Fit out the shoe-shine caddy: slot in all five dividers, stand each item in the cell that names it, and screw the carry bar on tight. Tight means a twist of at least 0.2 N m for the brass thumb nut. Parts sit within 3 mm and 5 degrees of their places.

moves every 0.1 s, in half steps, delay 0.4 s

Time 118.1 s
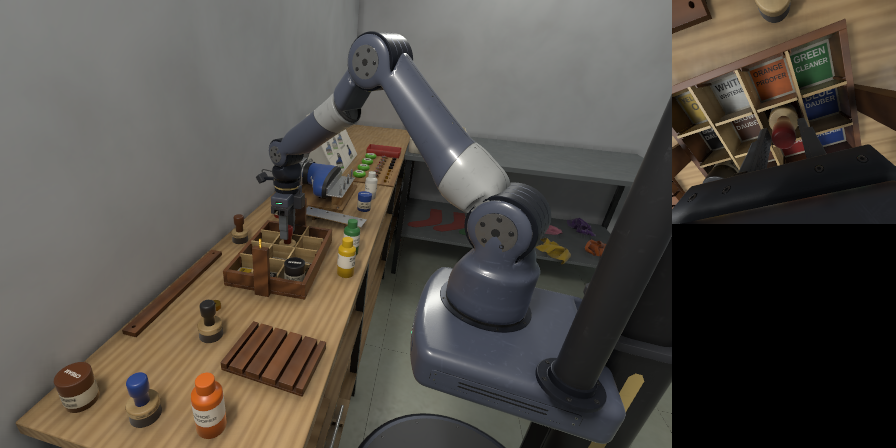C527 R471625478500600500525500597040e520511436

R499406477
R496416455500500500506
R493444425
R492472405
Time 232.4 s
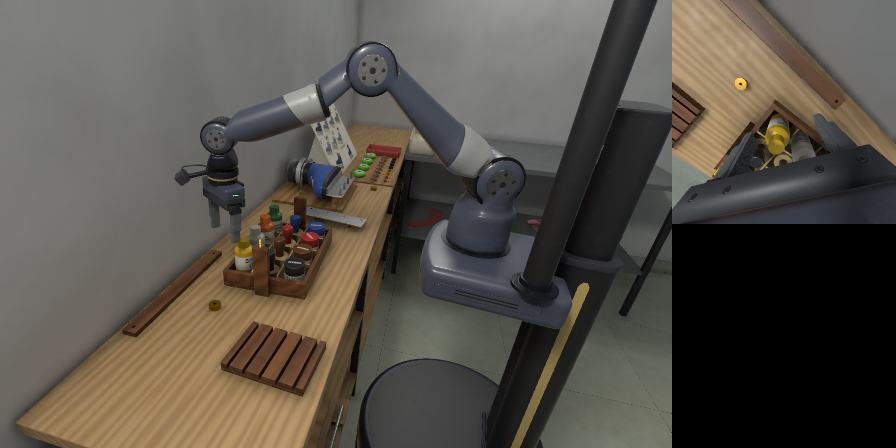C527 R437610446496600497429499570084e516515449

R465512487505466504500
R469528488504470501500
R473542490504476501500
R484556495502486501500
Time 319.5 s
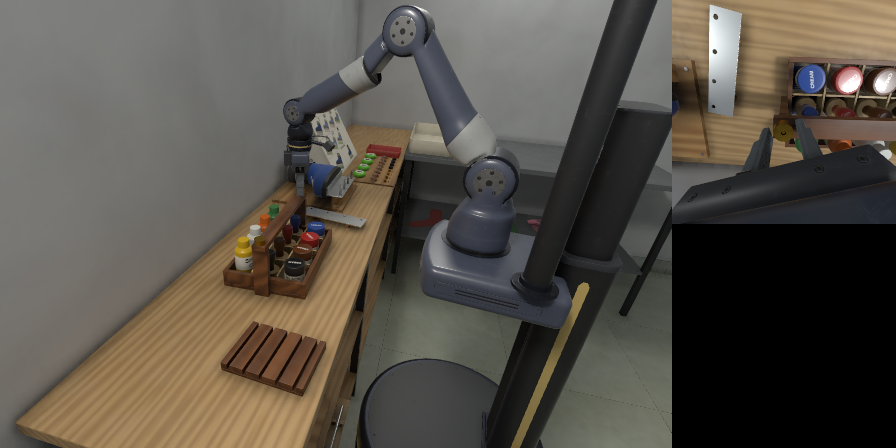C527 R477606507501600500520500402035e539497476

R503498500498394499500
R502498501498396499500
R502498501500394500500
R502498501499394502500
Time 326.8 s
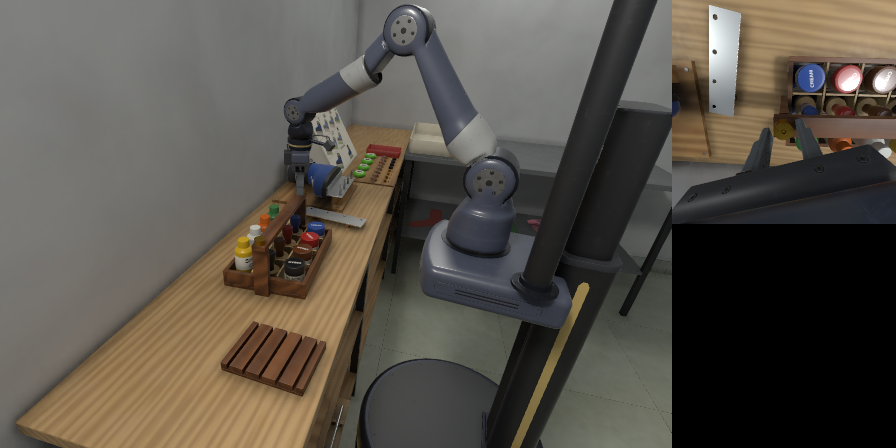C527 R477605507500600500520500402035e539497476

R503498500499396502500
R503498500500396500500
R503498500500396500500
R502500501498394499500
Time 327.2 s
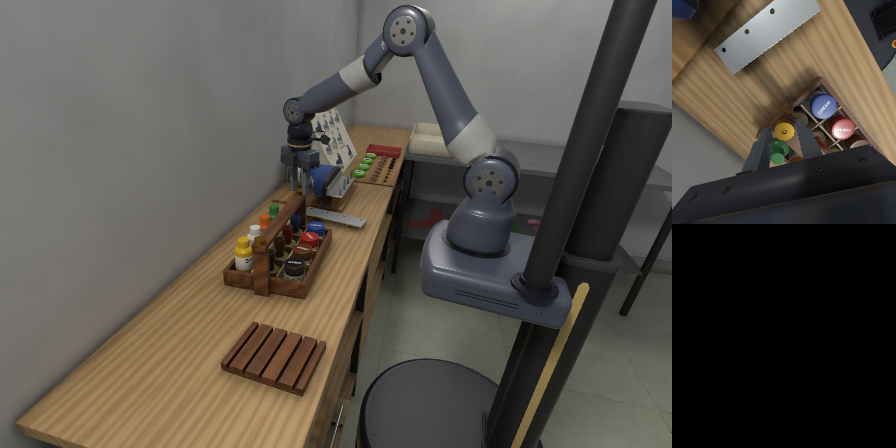C527 R477605507500600500583500445035e539497476

R502500501498396499500
R503498500500396500500
R503498500499394502500
R503498500499394502500
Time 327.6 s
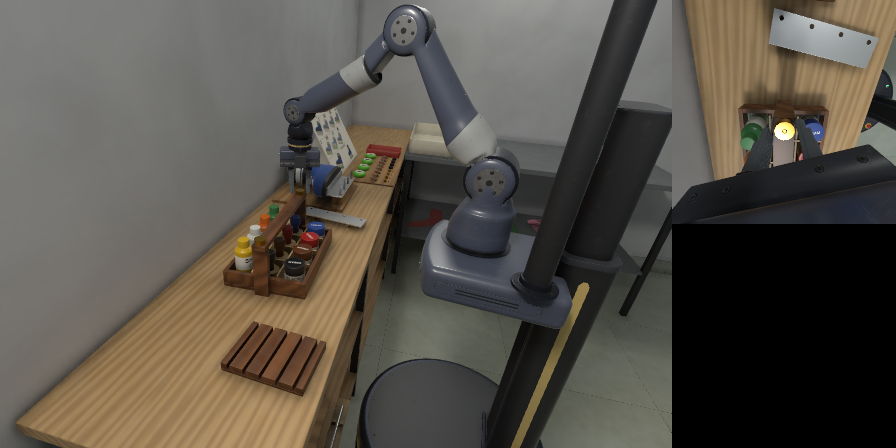C527 R477605506500600500598500521035e539497476

R500500500500396500500
R500498500500396500500
R503498500500396500500
R503498500500396500500
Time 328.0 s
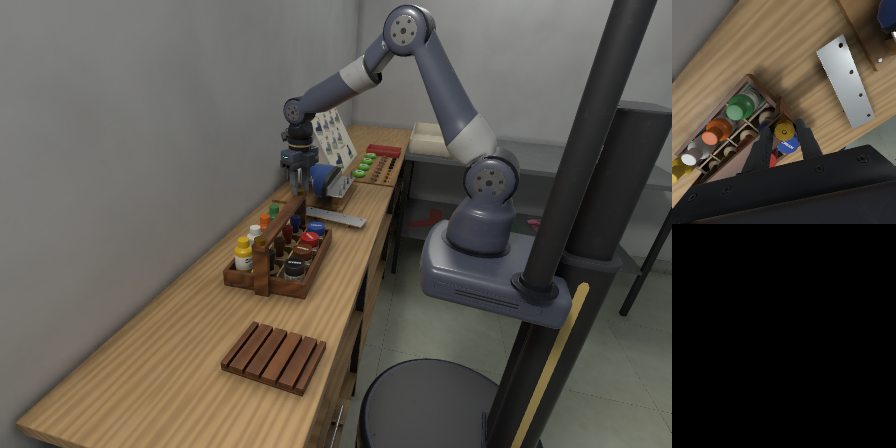C527 R477605507500600500555500584035e539497476

R503498500500394500500
R502500501500394500500
R502500501500396500500
R503498500498396499500
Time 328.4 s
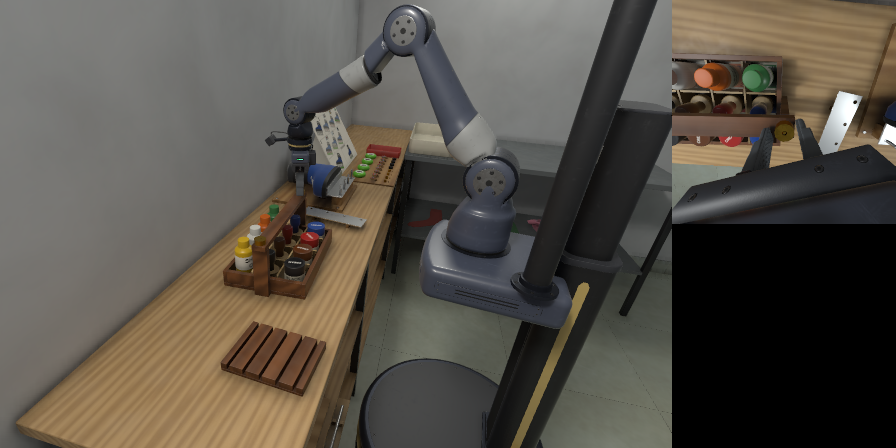C527 R477605507500600500480500598035e539497476

R503498500498394499500
R500498500499396502500
R500500500499396502500
R503498500500394500500
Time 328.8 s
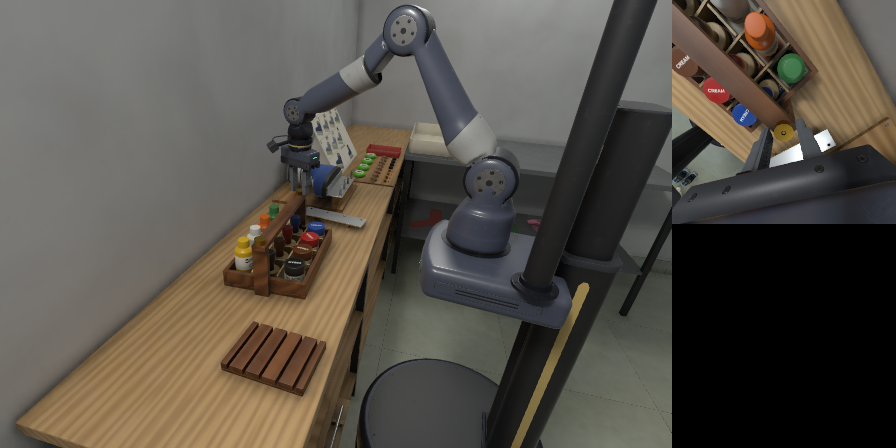C527 R477605507500600500417500555035e539497476

R503498500500412500500
R503498500500452500500
R502500501500486500500
hold
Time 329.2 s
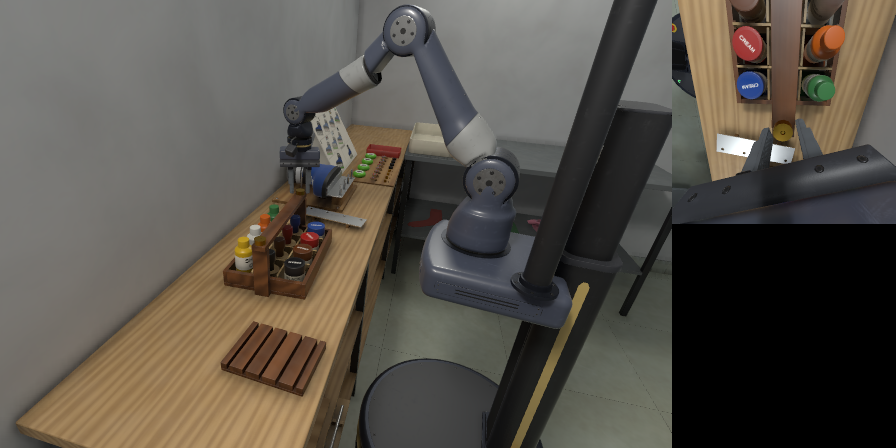C527 R477605507500600500402500480035e539497476

R503498500499500502465
R503498500
hold
hold
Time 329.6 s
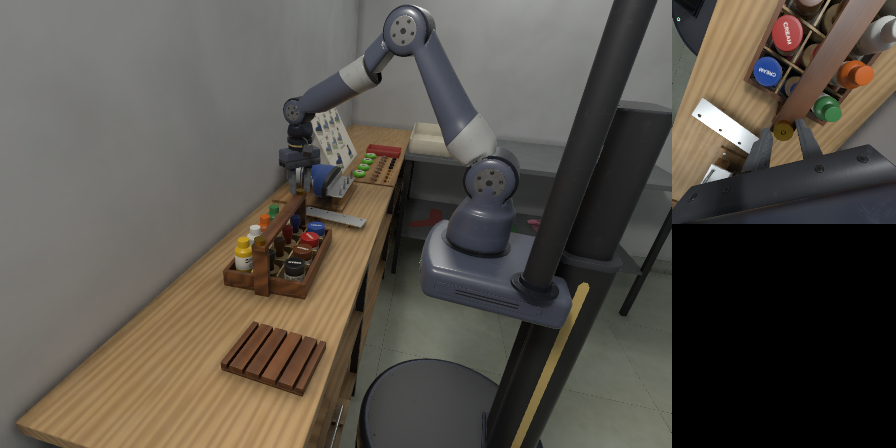C527 R477605507501600500418501442035e539497476

hold
hold
R500498500500518500500
R500498500500560500500
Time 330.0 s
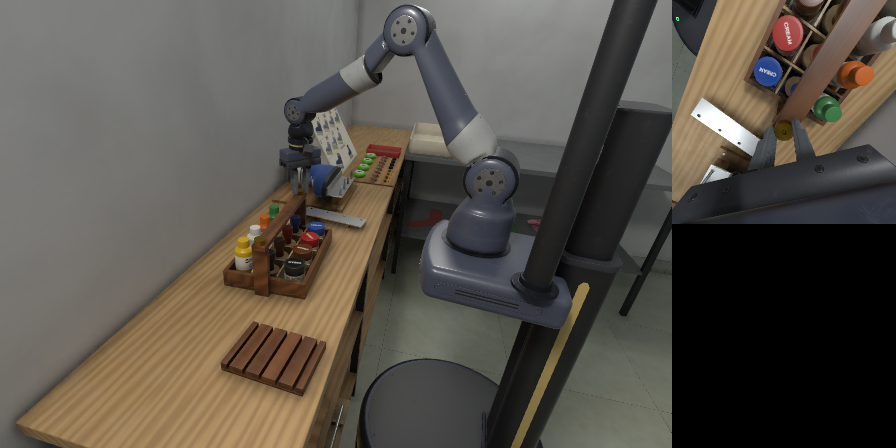C527 R478605507500600500418500442025e539497476

R500498500501594498500
R500498500501610498500
R500498500503612500500
R500498500503612500500
R500498500500612500500
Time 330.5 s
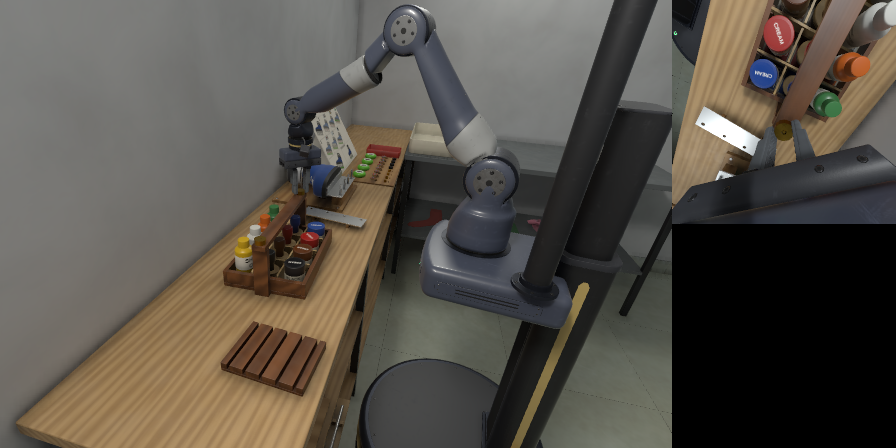C527 R478605507500600500409500459024e539497476

R500498500500610500500
R500498500502610501500
R500498500502612501500
R500498500502612501500
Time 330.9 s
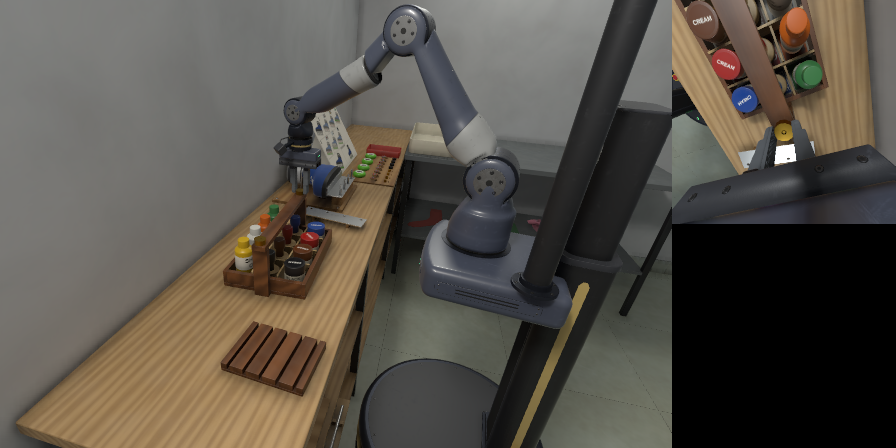C527 R478605507500600500408500539024e539497476

R500498500502612501500
R500498500502610501500
R500498500502610501500
R500498500502612501500
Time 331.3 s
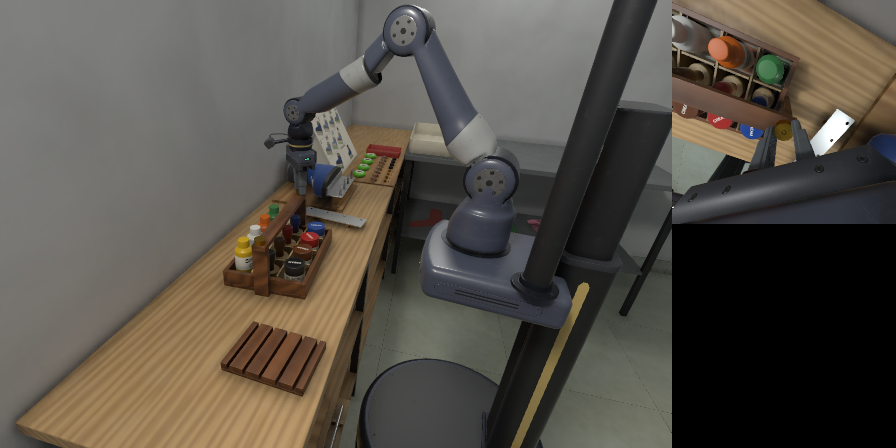C527 R478605507500600500467500594024e539497476

R500498500503610500500
R501498498501610498500
R501498498500612500500
R501498498502612501500
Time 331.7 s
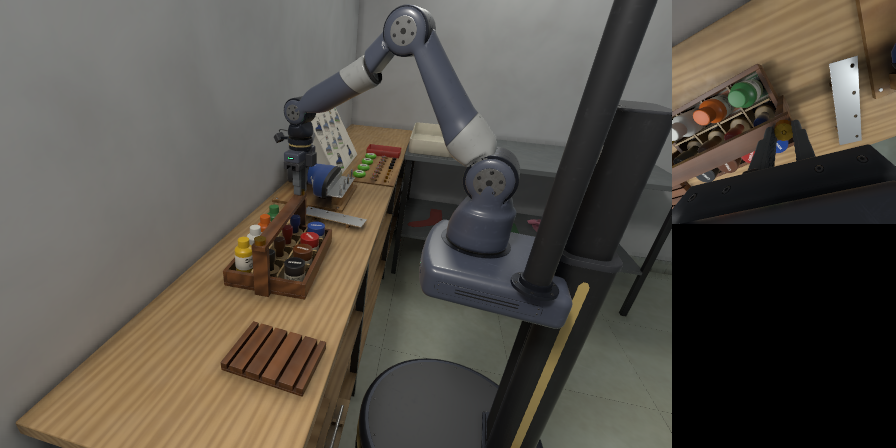C527 R478605507500600500548500588024e539497476

R501498498502612501500
R500498500500610500500
R500498500500610500500
R500498500500594500500
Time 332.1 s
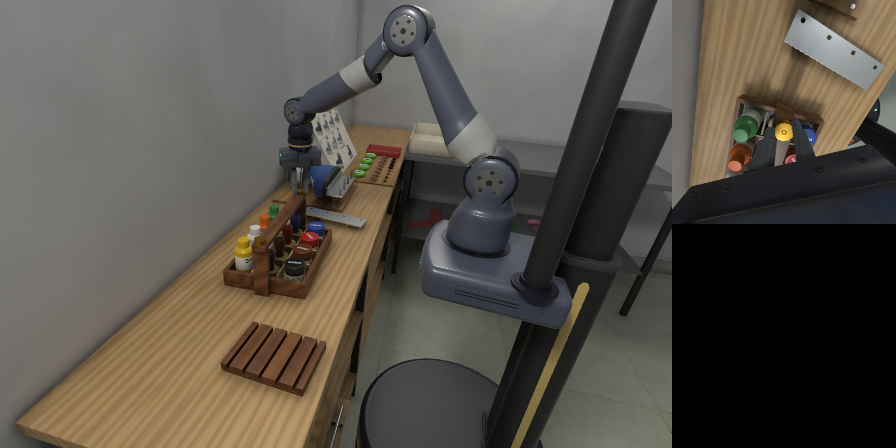C527 R478605507500600500597500525024e539497476

R501498498500554500500
hold
hold
R500498500500526500500
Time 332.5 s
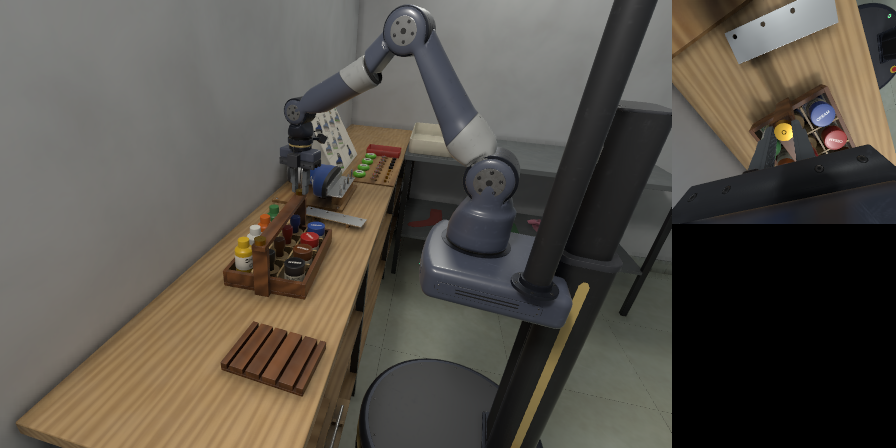C527 R478605507500600500584500446024e539497476

R500498500501548498500
R500498500500536500500
hold
hold
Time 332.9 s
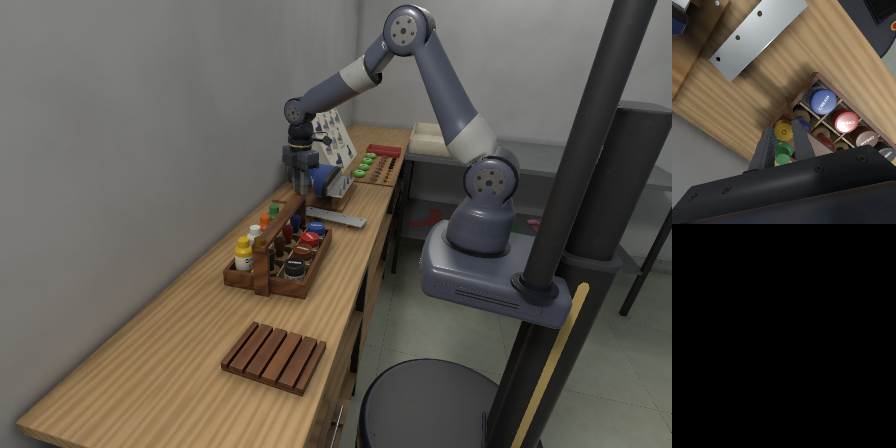C527 R478605507500600500569500427024e539497476

R500498500502520501500
R500498500502536501500
R500498500500526500500
R500498500500510500500
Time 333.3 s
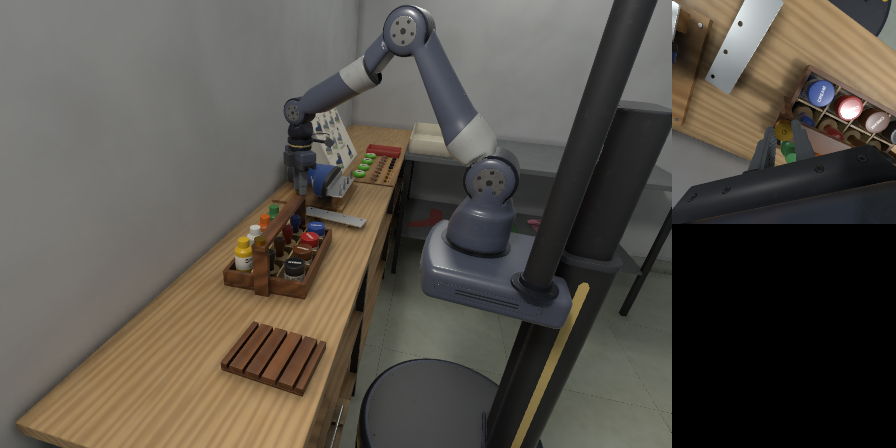C527 R478605507500600500551499414024e539497476

hold
hold
R500498500500502503516
hold
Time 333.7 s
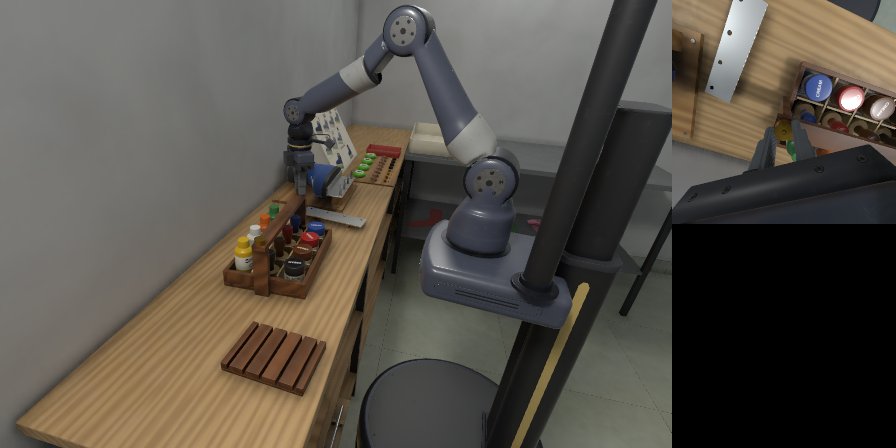C527 R478605507501600500536500407024e539497476

R501498498
hold
hold
hold
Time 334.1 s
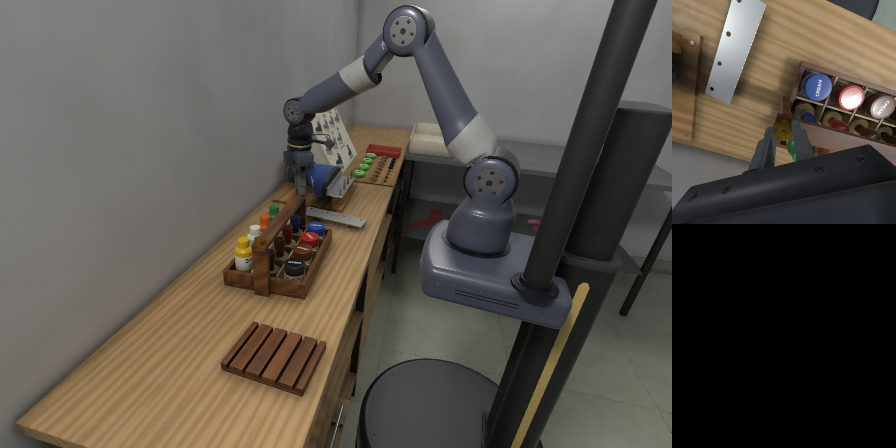C527 R477605507500600500535500406028e539497476

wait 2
R502478501
R504454501500498500540
R515430496502494501500
R529420491500488500500
R548432488500478500500
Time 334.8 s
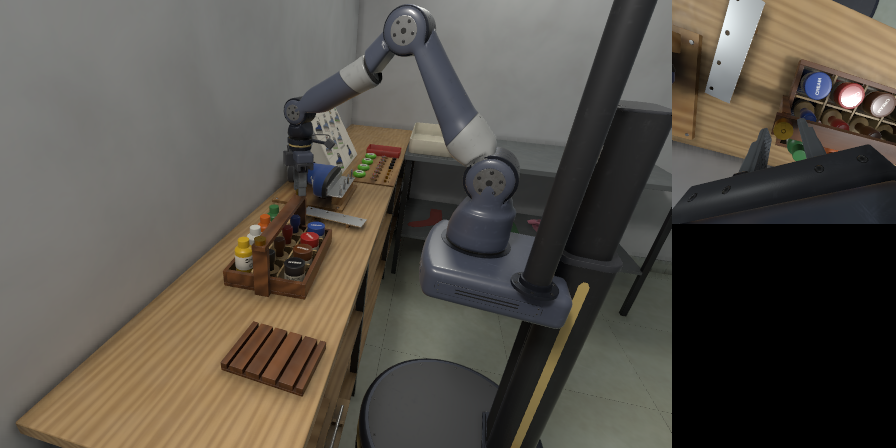C527 R477605506500600500535500406040e539497476

R563458484500470500500
R571476480500466500500
R571488480498466499500
R573492482498466499500
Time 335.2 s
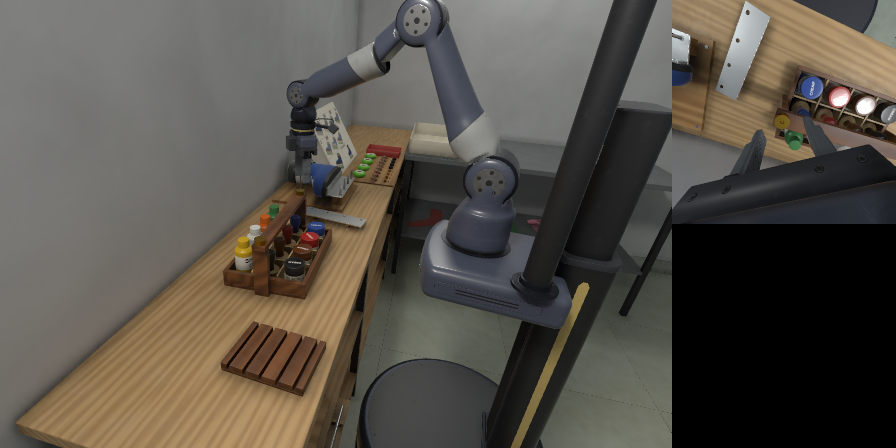C527 R480592506499600500539501408060e547491473

R573492482500466500500
R571490480500466500500
R569490481501466498500
R561492485501470498500
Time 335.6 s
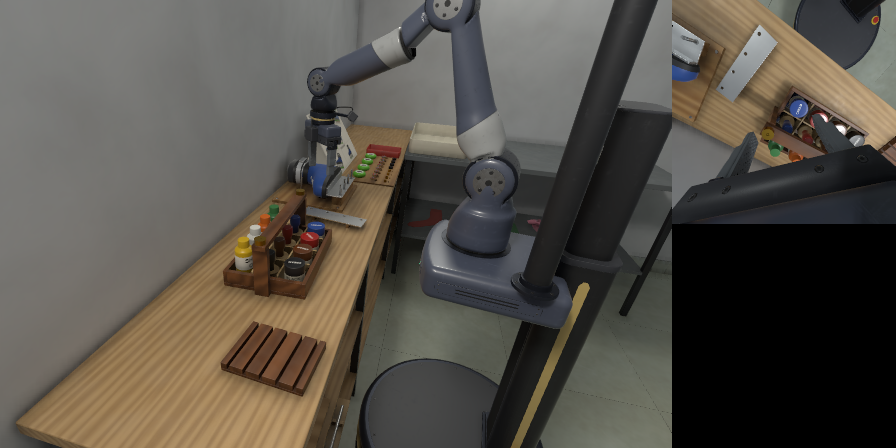C527 R494586502499600500560501420080e559484468

R552494486498476499500
R536496492498484499500
R524496495500490500500
R512498497500494500500
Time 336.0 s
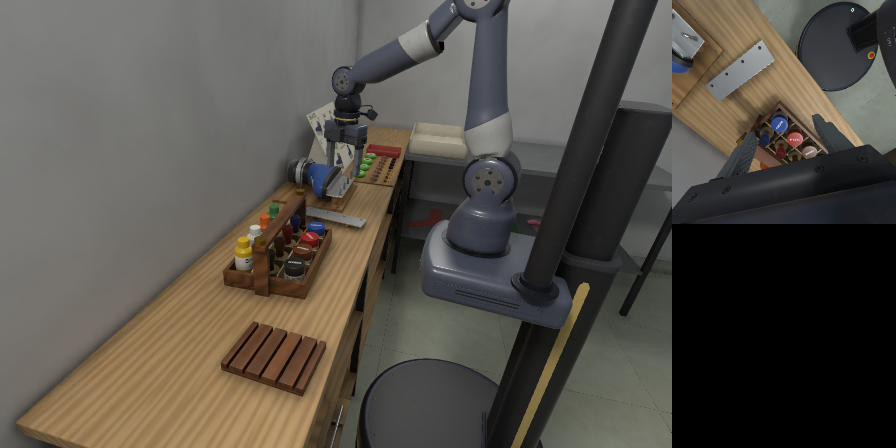C527 R509584498499600501578501438080e572479462

R507500498
R503500500
hold
hold
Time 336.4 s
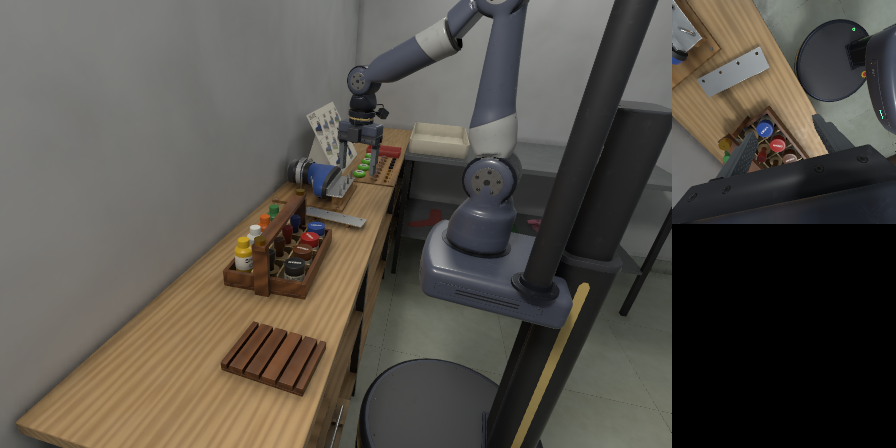C527 R518583496499600500586501449080e579478459

hold
R502500501500498500500
R499500502
hold
hold
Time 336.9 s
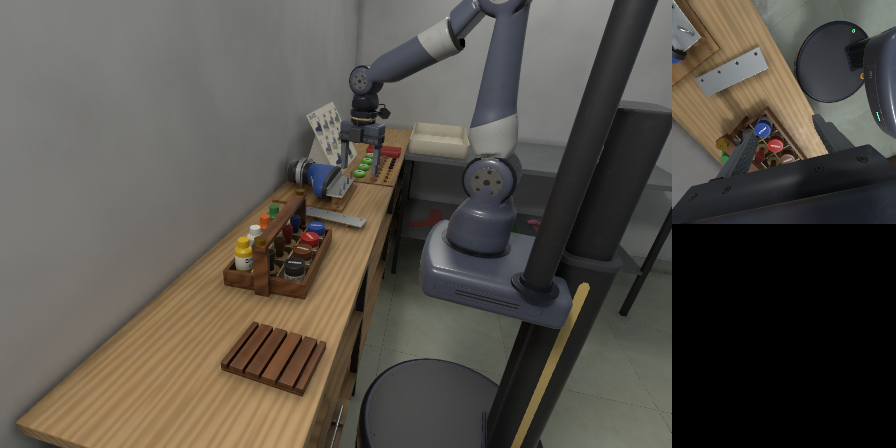C527 R519583495499600500587501450080e579477458

hold
hold
hold
hold
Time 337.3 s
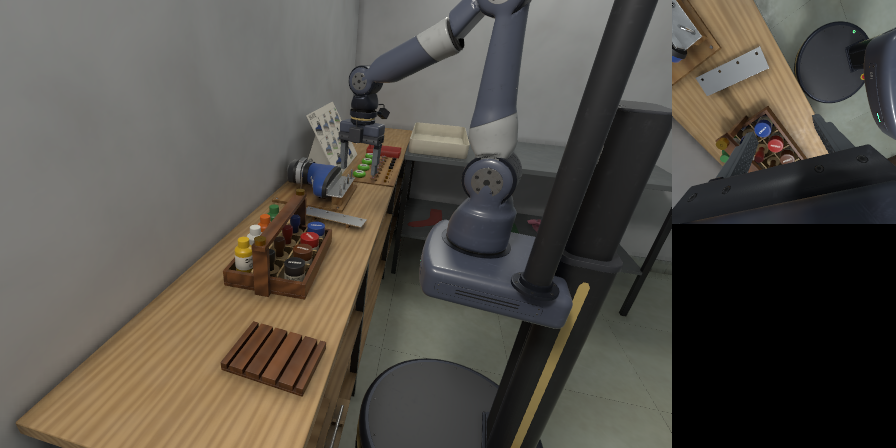C527 R518583495499600500587501451080e579478458

hold
hold
hold
hold
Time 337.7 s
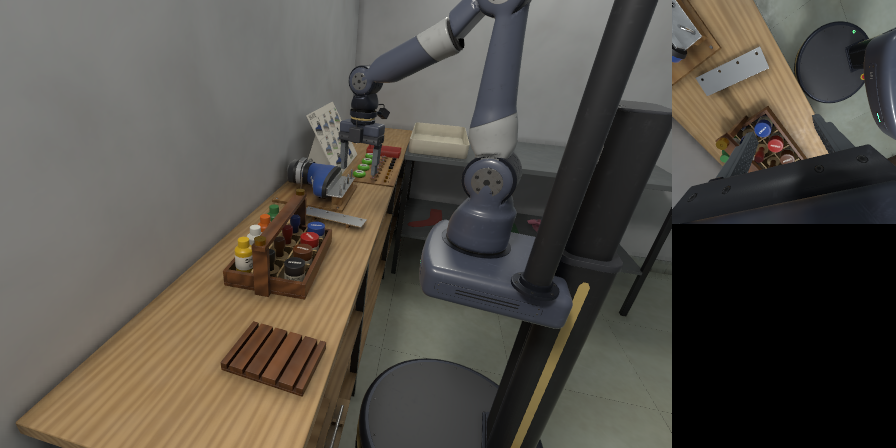C527 R518583495499600500587501451080e579478458

hold
hold
hold
hold
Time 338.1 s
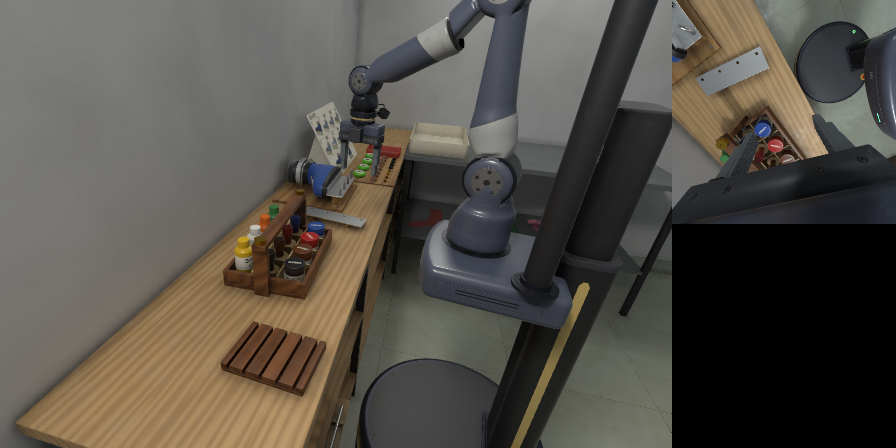C527 R518583495499600500587501451080e579478458

done
